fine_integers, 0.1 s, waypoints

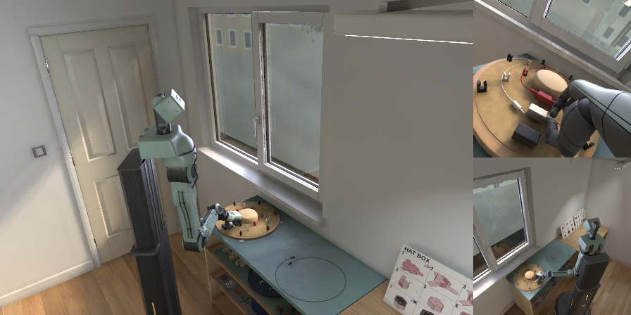R 245 492 29, 1 19 -98, 82 56 12, 0, tips 21 43 129, 25 67 132, 8 54 76, -13 52 67. Base. Camera 435 -1442 1381, -7 91 -41, 100 5 -6
24469,49234,2938,-14064,-27087,-2736,0,2099,4288,12876,2472,6683,13197,806,5406,7563,-1340,5162,6705,0,0,0

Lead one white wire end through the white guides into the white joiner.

24469,49234,2738,-14027,-27146,-2699,528,2099,3788,12876,2372,7383,13097,806,5306,7963,-1340,5063,7105,-5,0,5
